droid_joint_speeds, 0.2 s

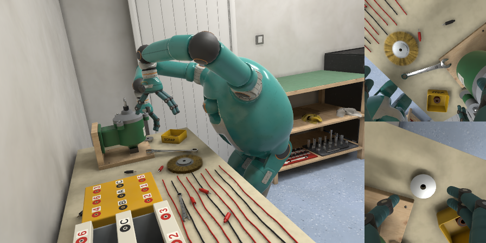R joints 123 64 -91 115 100 -77 -126, 455 -128 859, -1 0 -100, -93 -36 1, 82, tips 0 -54 146, 12 45 146, -12 46 147. L joints 145 68 -95 110 -61 88 25, 444 138 1010, -1 4 -100, 73 -69 -4, 126, tips 0 92 134, 12 -92 135, -12 -91 135. Torso joints 379. Base. Camera 613 1166 1282, -25 -92 -29, -95 29 -12

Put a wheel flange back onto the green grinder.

[-0.06, -0.01, -0.03, -0.06, -0.04, 0.04, -0.06, 0.43, 0.000, 0.024, 0.000, 0.000, 0.000, 0.000, 0.000, -0.004, -0.001, -0.12, 0.43, -0.40, 0.67, -0.27, -0.54, 1.97, 0.00, 0.000, 0.000, 0.000, 0.000, 0.000, 0.000, 0.000, 0.000, 0.000, 0.006, 0.000, 0.000, 0.00]
